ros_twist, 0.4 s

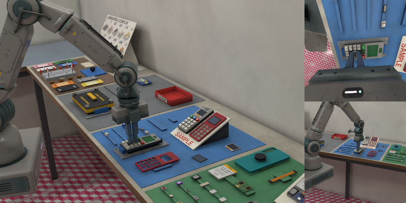R 502 -101 45, 0 0 -100, 95 30 0, 8. Base. Camera 404 -1283 631, 13 92 -36, 98 -17 -7

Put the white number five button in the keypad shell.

twist: {linear: {x: 0.000, y: 0.000, z: -0.015}, angular: {x: 0.00, y: 0.00, z: 0.00}}
gripper: {position: 0.008}
cmd_vel: {linear: {x: 0.000, y: 0.000}, angular: {z: 0.000}}
